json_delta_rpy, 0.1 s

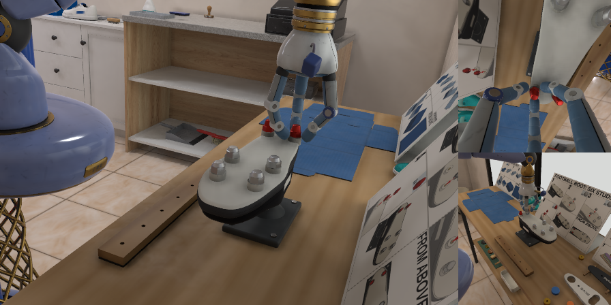R 568 95 150, -1 0 -100, -97 24 1, 23, tips 0 -20 147, 17 10 147, -17 10 146. Base. Camera 703 -517 356, -34 86 -38, 91 40 8

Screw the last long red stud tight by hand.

{"arm": {"position": {"x": 0.0, "y": 0.0, "z": 1.4}, "rotation": {"roll": 0.0, "pitch": 0.0, "yaw": 4.7}, "index": {"index_x": -0.5, "index_y": -0.2, "index_z": -1.0}}}
